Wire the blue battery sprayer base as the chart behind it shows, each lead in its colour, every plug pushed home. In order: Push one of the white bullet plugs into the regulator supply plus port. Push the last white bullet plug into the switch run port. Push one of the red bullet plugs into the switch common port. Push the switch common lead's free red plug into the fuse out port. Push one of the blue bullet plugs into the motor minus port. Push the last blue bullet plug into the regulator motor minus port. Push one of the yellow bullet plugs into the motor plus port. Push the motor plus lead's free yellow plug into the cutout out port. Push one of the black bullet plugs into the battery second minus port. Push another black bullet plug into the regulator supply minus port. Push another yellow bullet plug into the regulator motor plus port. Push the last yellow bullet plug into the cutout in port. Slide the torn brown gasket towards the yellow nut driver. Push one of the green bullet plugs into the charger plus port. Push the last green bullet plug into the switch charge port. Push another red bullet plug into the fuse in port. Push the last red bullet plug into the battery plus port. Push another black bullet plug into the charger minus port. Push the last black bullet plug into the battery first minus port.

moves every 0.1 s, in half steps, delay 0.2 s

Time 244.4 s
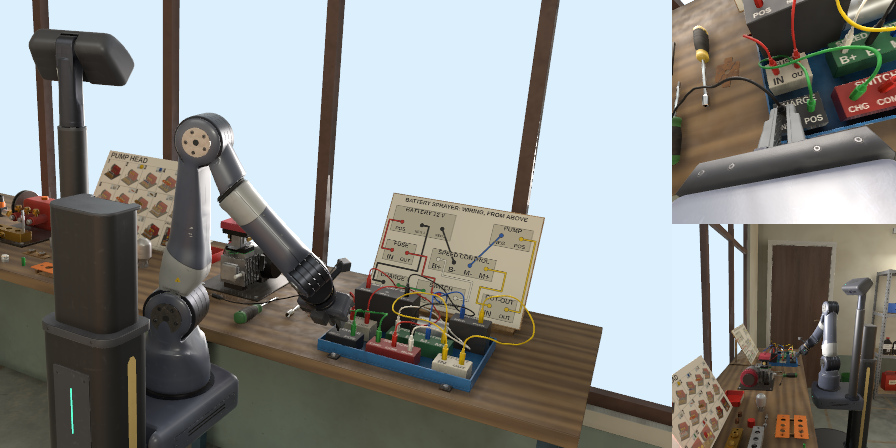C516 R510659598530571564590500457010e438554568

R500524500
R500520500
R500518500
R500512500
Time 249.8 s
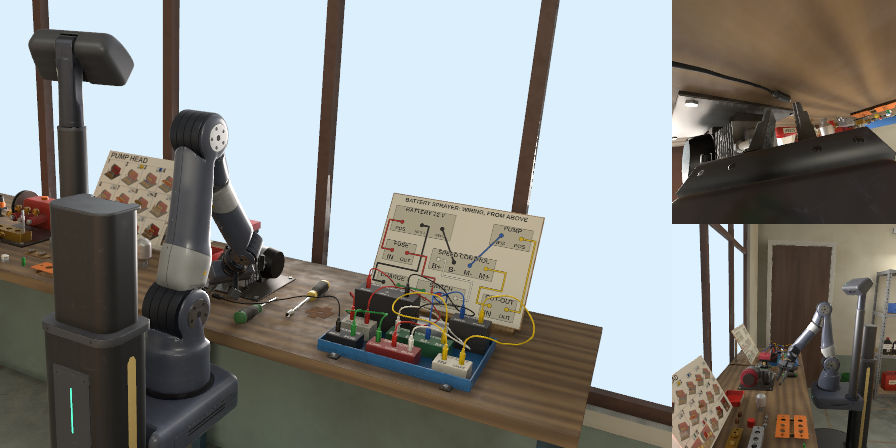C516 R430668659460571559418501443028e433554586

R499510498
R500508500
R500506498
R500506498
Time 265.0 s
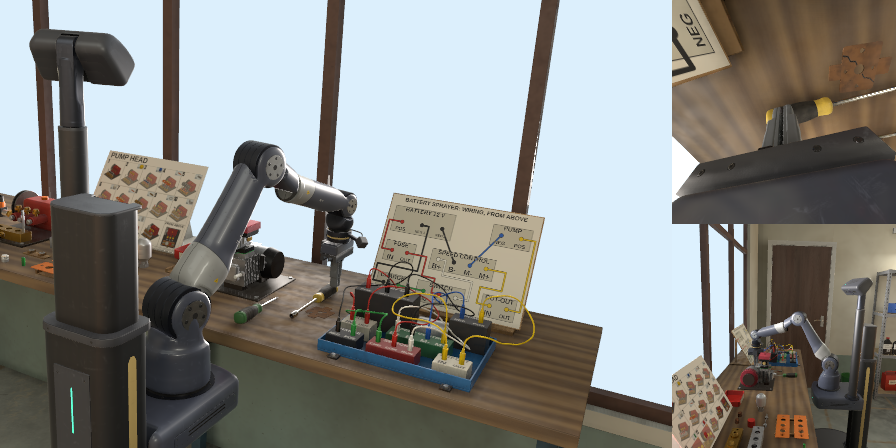C516 R508664674500600500457500410004e460572614

R499444496
R497432493500500500534
R493424486
R492422484500500500526
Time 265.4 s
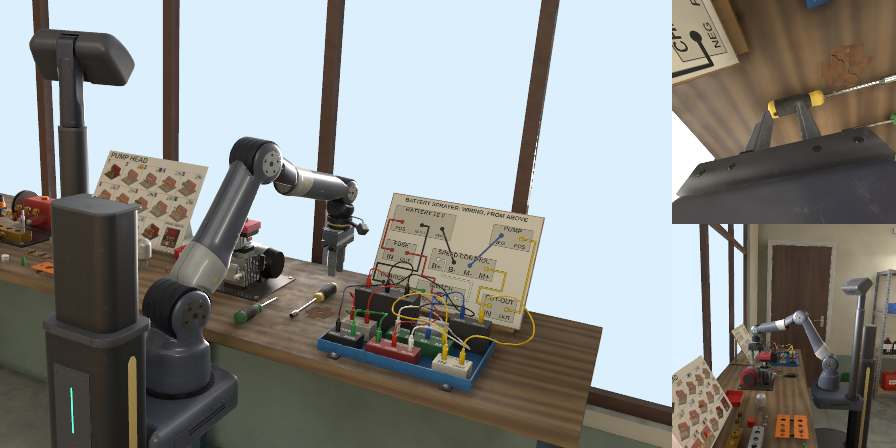C516 R508654674500600500457500410040e458570612

R492428482
R492442484
R493458486
R496472489
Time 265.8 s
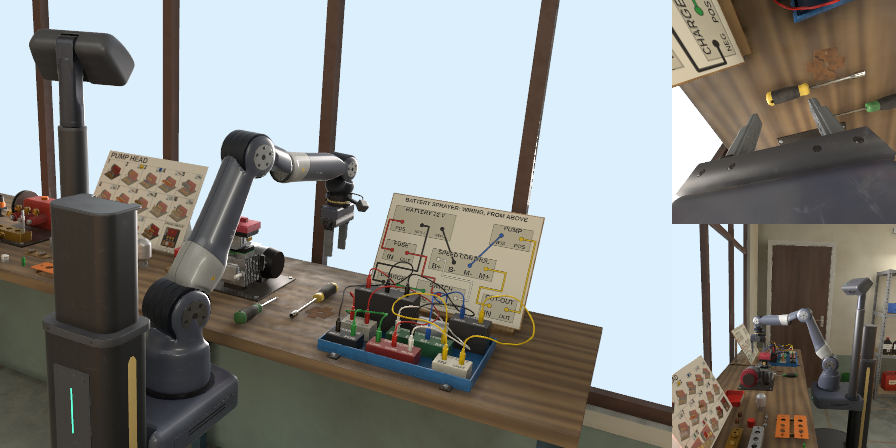C516 R506638670500600500457500410070e455566607

R497486493
hold
hold
hold
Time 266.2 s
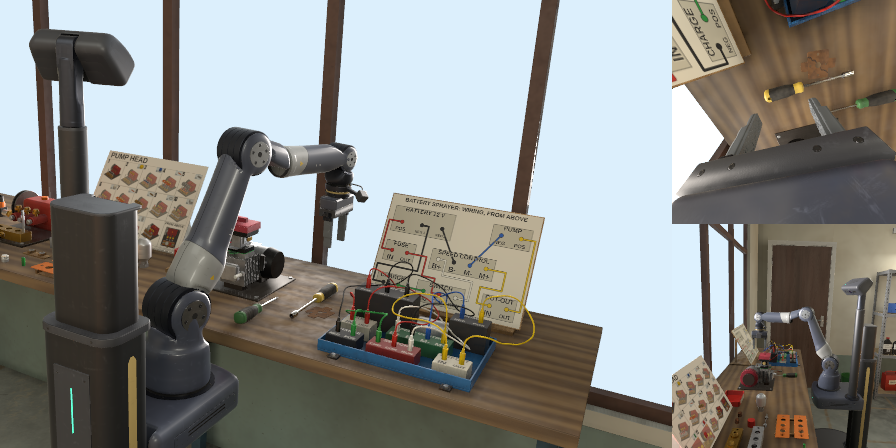C516 R506633669500600500457500410070e453564604

hold
hold
hold
hold
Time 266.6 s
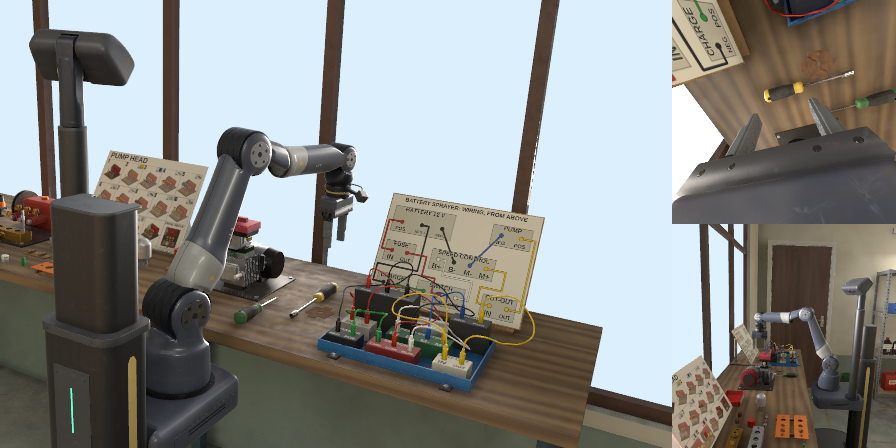C516 R505633669500600500457500410070e453564604

hold
hold
hold
hold
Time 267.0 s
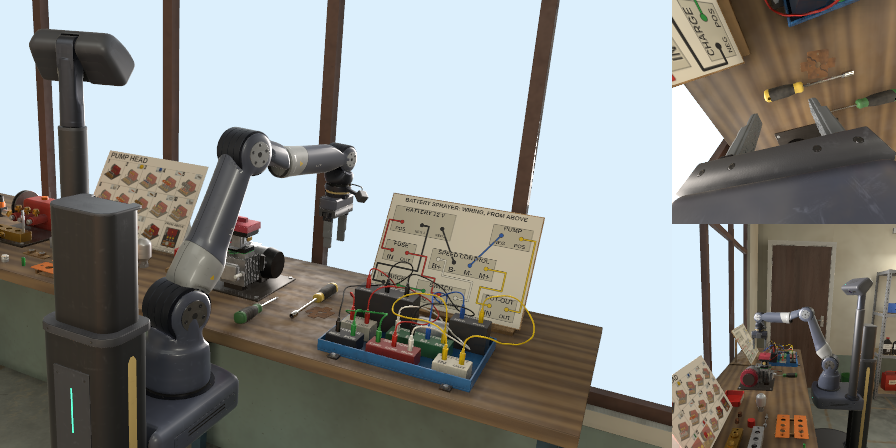C516 R505633669500600500457500410070e453564604

done
